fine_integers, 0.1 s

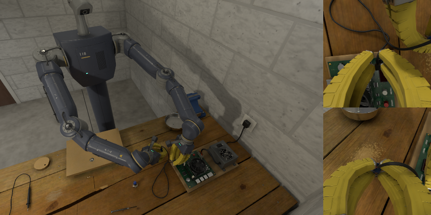R 696 85 40, -20 81 -55, 97 24 0, 4. L 804 87 56, 0 -35 -94, -97 21 -8, 8. Camera 1117 -295 871, -57 48 -67, 62 79 4
69625,8503,4007,-13903,-17823,-7507,411,80447,8749,5639,18027,-22660,4076,823

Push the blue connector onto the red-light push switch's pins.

69484,8356,3316,-14005,-17860,-7385,0,80512,8756,5578,18025,-22654,4069,0
